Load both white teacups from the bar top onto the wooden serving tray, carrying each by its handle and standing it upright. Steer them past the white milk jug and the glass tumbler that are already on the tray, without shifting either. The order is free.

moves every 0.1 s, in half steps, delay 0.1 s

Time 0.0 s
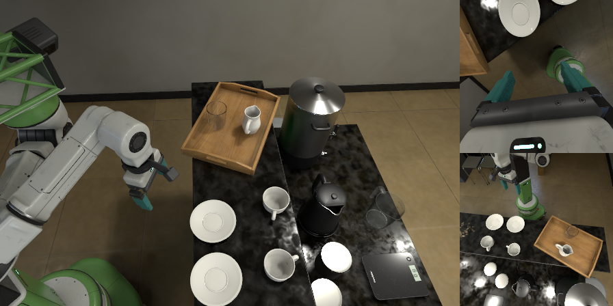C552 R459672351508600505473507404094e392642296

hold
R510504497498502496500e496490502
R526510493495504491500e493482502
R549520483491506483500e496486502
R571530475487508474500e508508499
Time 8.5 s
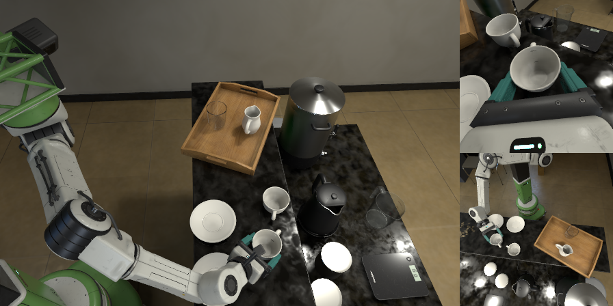C552 R536720331555554564576500435084e432644311

R465500477500462500500e515554504
R471500482500470500500e513544506
R479500488500478500500e511534506
R489500494
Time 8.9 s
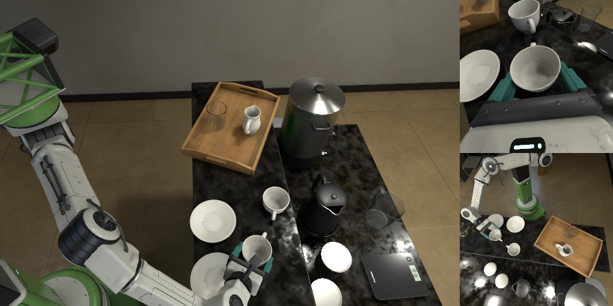C552 R528720327536554576590500457084e434654311

hold
hold
R498500499500500500510
hold
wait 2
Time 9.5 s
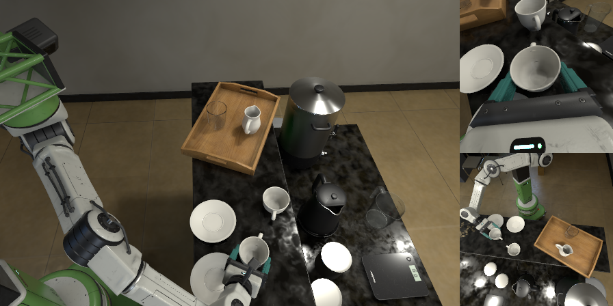C552 R527720326533554577592500461084e435656312

hold
hold
R498494493
R492484481499504502500e486500489
R485466468498510503500e463486476
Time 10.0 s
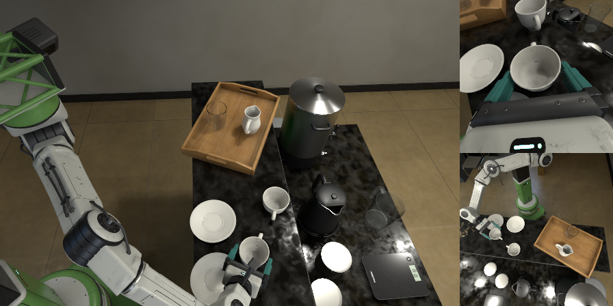C552 R527720325533554577592500461094e435656312

R480446461495518503500e445462466
R484438488493524505500e433444465
R497448539493526505500e436444472
R509458581493526505500e447456481
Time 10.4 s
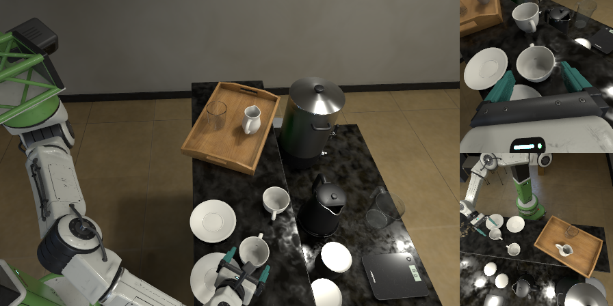C552 R523710320540558571587501450094e425649306

R515466596493524505500
R519474599495522503500
R521484599495520503500
R521502586495518503500
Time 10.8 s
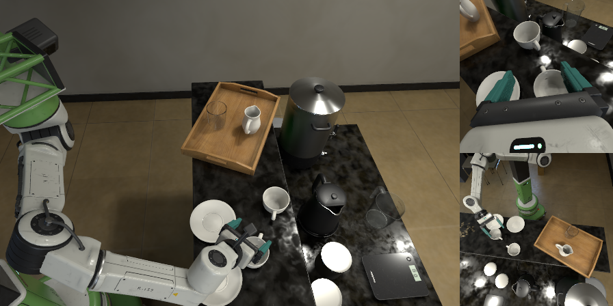C552 R527703338550563560577501436094e418639304

R522522563496514502500
R517532539497510500500
R513528523
R507518511500502500500
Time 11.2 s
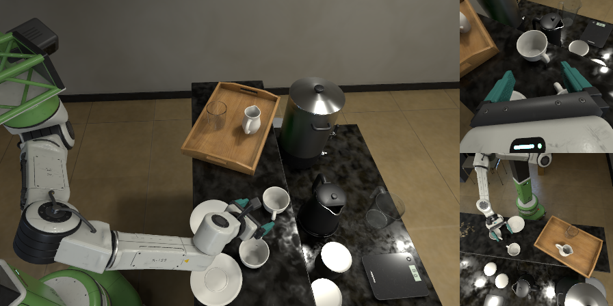C552 R531706352555565553569500428094e422636307

R503508502
hold
hold
hold
hold
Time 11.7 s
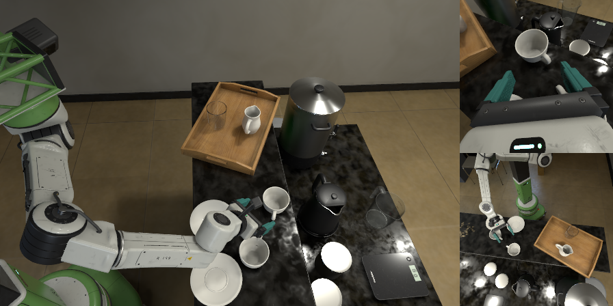C552 R532709354555565552569500427094e423638307

R507510508
R516524515
R526540526
R532548530500498500500
R529542528
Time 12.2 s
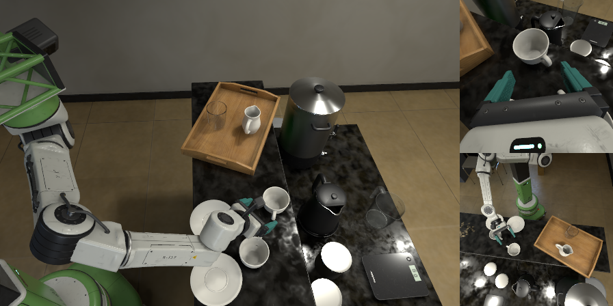C552 R535713356555565552569500427094e427642309

R522530520
R510516510
hold
R500500500
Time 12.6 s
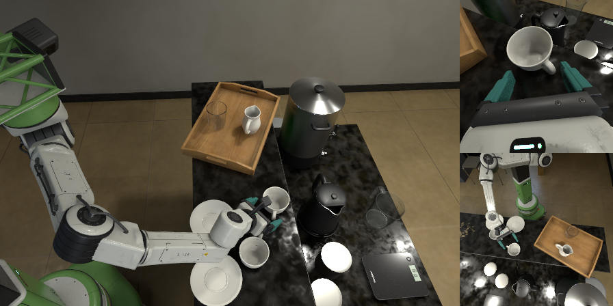C552 R540720361554565553570500428094e433648311

hold
R500498500500500500460
R498498499500500500460
R496500499500500500460
R493500502
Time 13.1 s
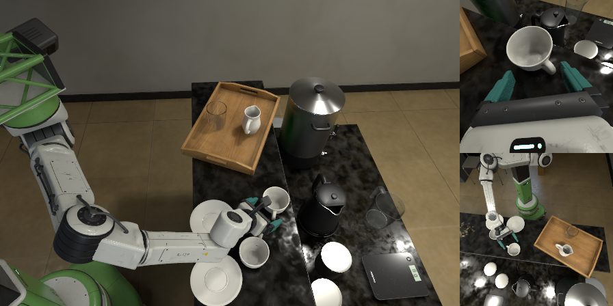C552 R540720361554565553569500428094e433648311

R490500503500500500460
R490498503500500500460
R490498503500500500460
R492498501500500500460
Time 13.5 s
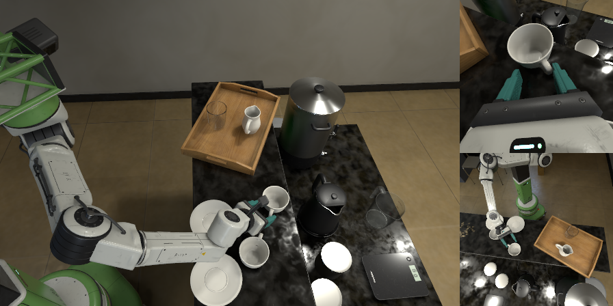C552 R538720361554565553569500428058e432647310

R492500501500500500460
R494500501500500500460
R496500502500500500464
hold
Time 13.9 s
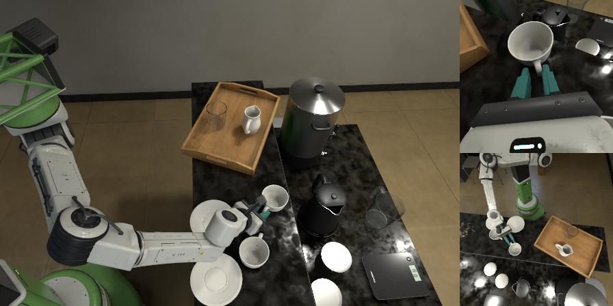C552 R537720362555565553569500428022e431647310

hold
hold
R500484500e503480505
R499468502500502500500
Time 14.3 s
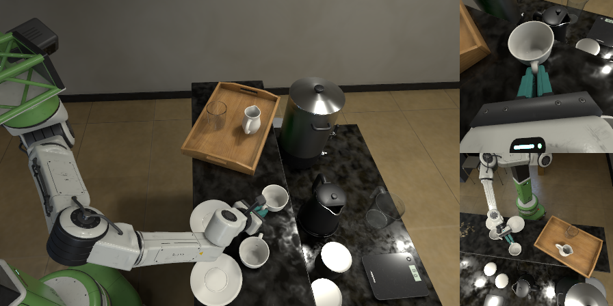C552 R536720362554565553569500428011e431647310

R495448509500506500500
R490440513500510500500
R490444513500508500500
R493460509501506498500
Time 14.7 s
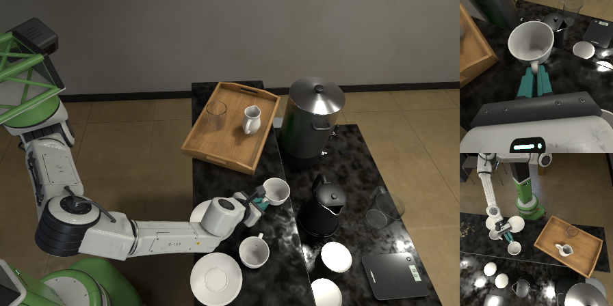C552 R535710364557566549566500425011e429637311

R498478506
hold
hold
hold
hold
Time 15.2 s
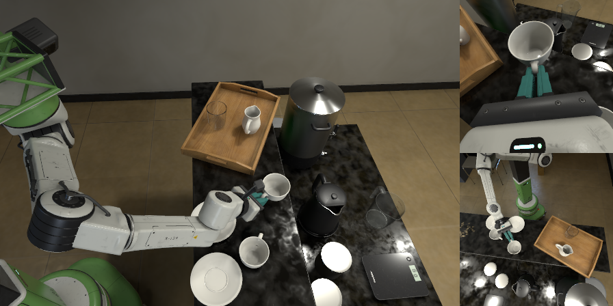C552 R535706365558565549564500423011e428633311

Re498516493
Re496526489
Re493530487
Re496538486
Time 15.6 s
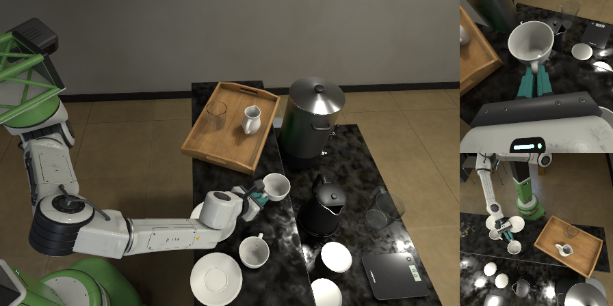C552 R535706365558565548564500423011e427635310

Re494542485
Re493538487
Re494544488
Re496550489
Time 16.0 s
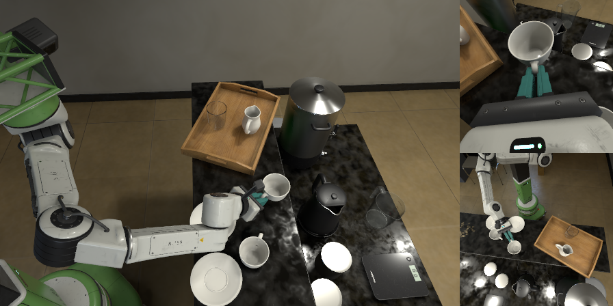C552 R535706365558566549564500423011e426642308

Re492548488
Re493556489
Re493560492
Re497564495
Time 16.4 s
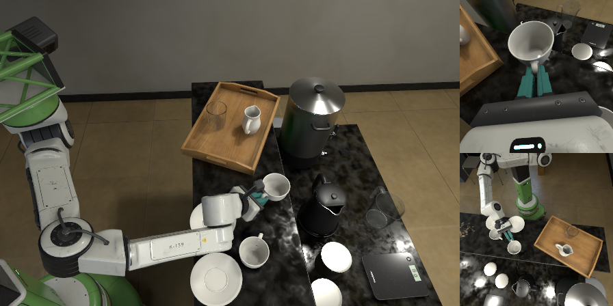C552 R535706365558565549564500423011e425653305

Re498570499
R500494500e494568501
Re498576506
R499492502500502500500e499560507
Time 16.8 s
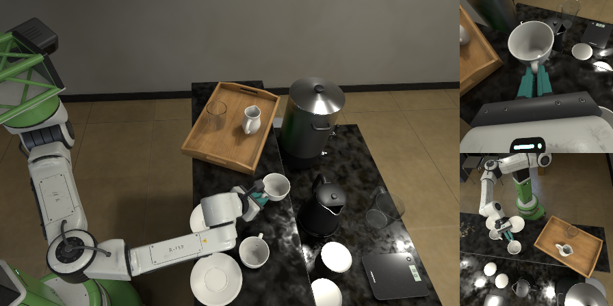C552 R535706365558565549564500423011e424666305

R496478505500504500500e500520503
R488468518501508498500
R470474545501518498500
R454488568500526500500
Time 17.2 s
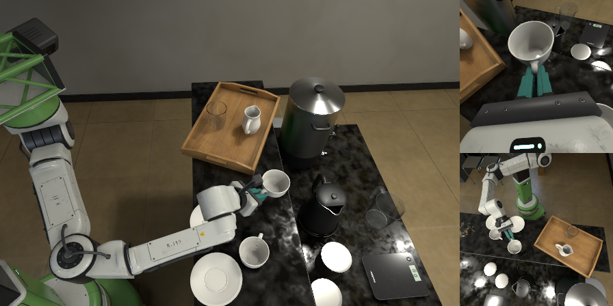C552 R533702367560565545560500420011e424672305

R444494581500528500500
R441498584502530501500e518470506
R440498585502530501500e533500516
R444498583502532501500e550502527
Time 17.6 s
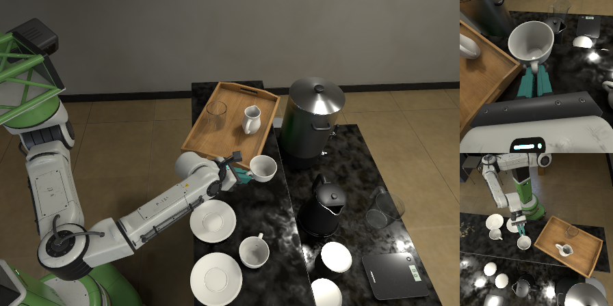C552 R521701384568566532542500409011e424658305

R443496582500532500500e566492539
R443500582502532501500e577496554
R443498582501532498500e588484570
R441498581501532498500e597480590
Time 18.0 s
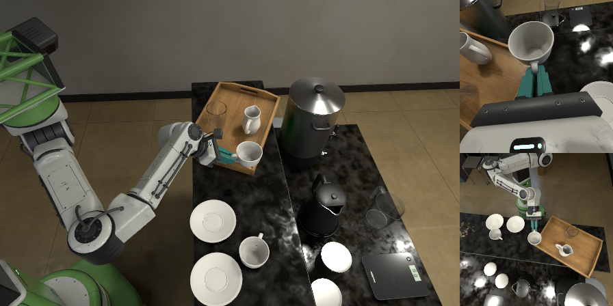C552 R510701401574566515520500402011e436658312

R440496582500532500500e602486609
R440500582502532501500e600496625
R439500584499532502500e595472647
R437504583499532502500e581442661
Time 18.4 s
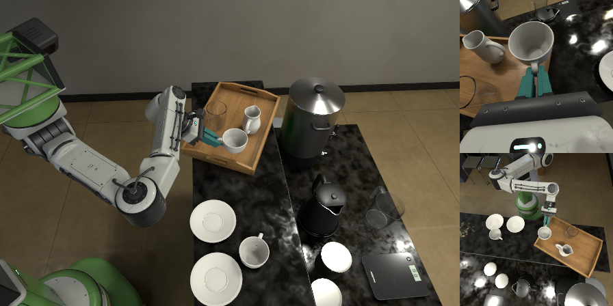C552 R497700419576565499497501400011e457655333

R438512581499532502500e562430677
R446530572500530500500e541446668
R459554555500526500500e524466644
R474570533500520500500e512484607
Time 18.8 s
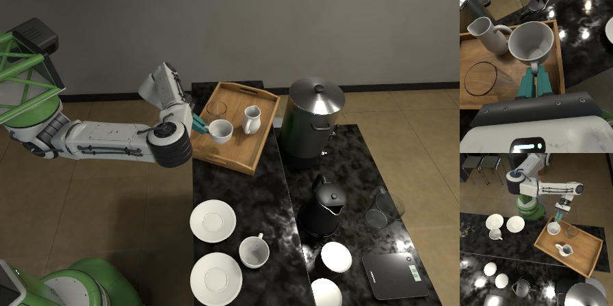C552 R485705435573565482475500403011e470643368

R489562514500512500500e504490569
R495544503e500490538
R498526499e498488522
R498514499e498490512
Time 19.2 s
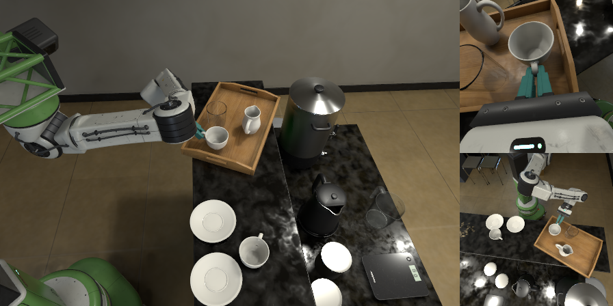C552 R483717437572566476468500405011e472641384

hold
hold
R500500500
hold
R500500500499502502540
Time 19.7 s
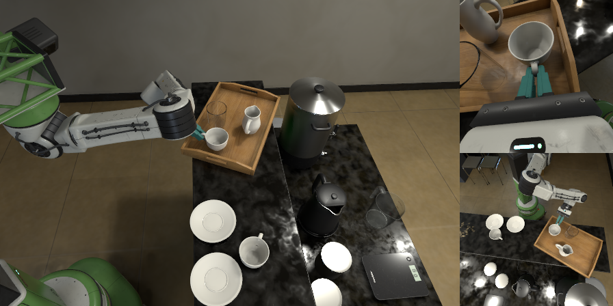C552 R483718437572565476468500405011e472639386

R499500502499500502540
R497500500502500501540
R497500500502500501540
R497498500500500500540
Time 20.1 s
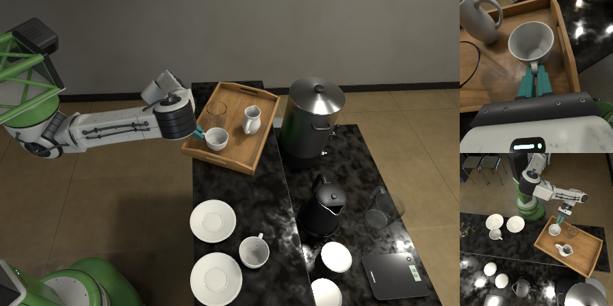C552 R483718438572565476468500405013e472639386

R497496500500500500540
R492490501500502500540
R485476503500506500540
R481458498500514500540e492472517
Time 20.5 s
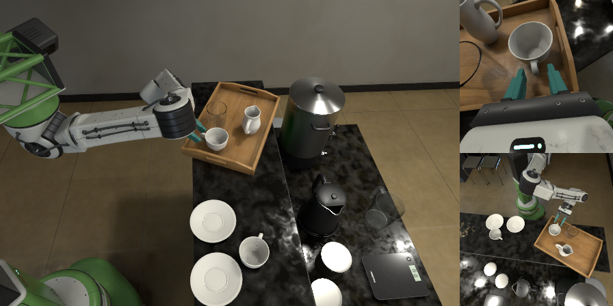C552 R482717438571565475467500406049e472639387

R485444483498526499540e486444514
R501444463498534499532e484446498
R526462439497538500500
R550480417497540500500
